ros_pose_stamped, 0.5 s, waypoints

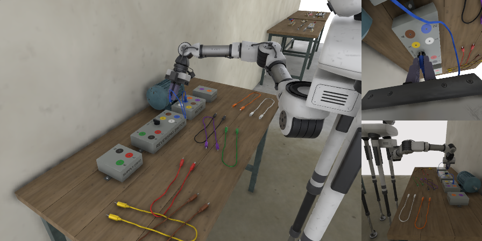R 796 -112 157, 6 50 -86, -100 10 -1, 12. Base. Camera 232 741 646, 44 -73 -52, -86 -52 0
pose: {position: {x: 0.7957, y: -0.1124, z: 0.1573}, orientation: {x: -0.650, y: 0.714, z: 0.171, w: 0.196}}
gripper: {position: 0.0118}
base: {forward: 0.0000, left: 0.0000, turn_left: 0.000}

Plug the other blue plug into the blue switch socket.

pose: {position: {x: 0.7694, y: -0.1240, z: 0.1136}, orientation: {x: -0.586, y: 0.751, z: 0.184, w: 0.242}}
gripper: {position: 0.0000}
